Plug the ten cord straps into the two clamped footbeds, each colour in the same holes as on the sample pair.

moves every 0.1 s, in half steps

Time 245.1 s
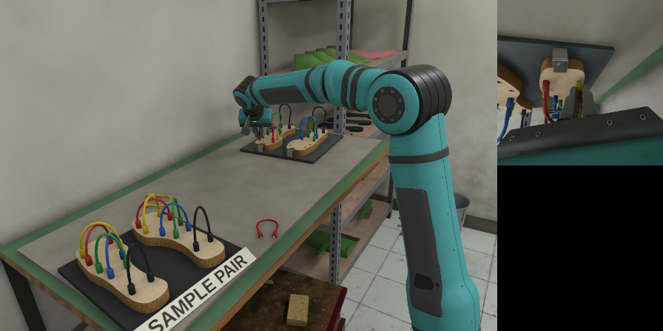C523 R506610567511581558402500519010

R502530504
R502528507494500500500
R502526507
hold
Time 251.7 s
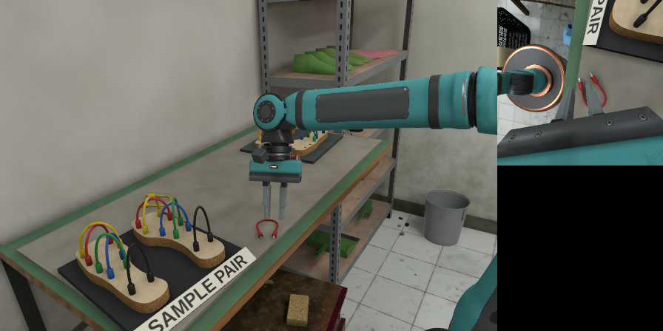C523 R509610425491594467403500525022

R501508499
R503520500
R501536501
R501544501
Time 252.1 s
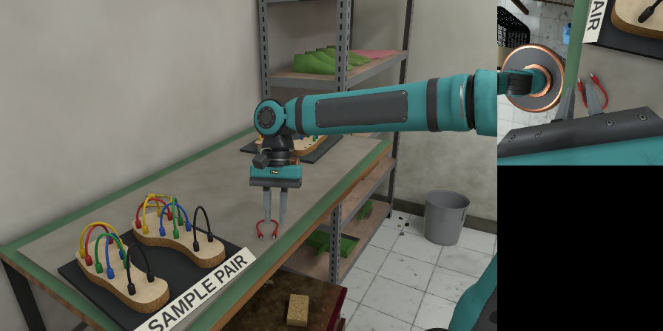C523 R509614425491594467403500525022

R501544501
R503534500
R503520500
R501510499
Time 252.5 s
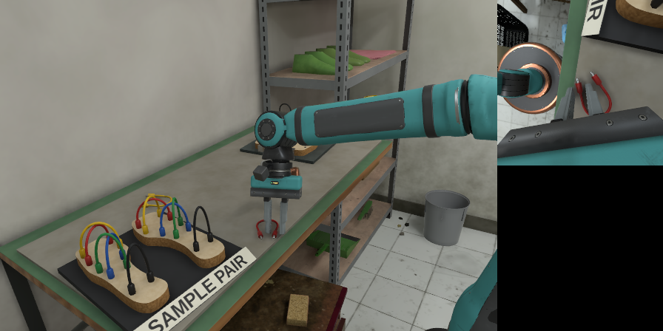C523 R509620426491594467403500525022

hold
hold
R501502499500500500478
hold
hold
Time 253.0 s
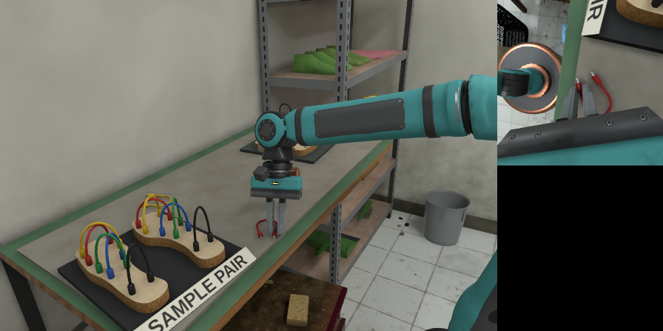C523 R509620426491594467403500525010

hold
R501500499
R501490499
R501476501
R504450507503498500500
R509430517504498498500
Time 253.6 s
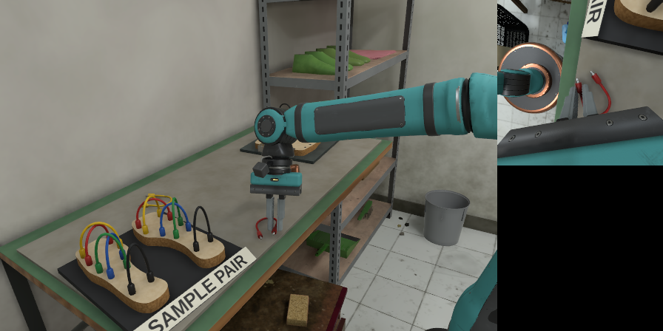C523 R509617426491594467403500525010

R514418535510498498500
R518418553514498497500
R526432580521498495500
R533452601527498492500
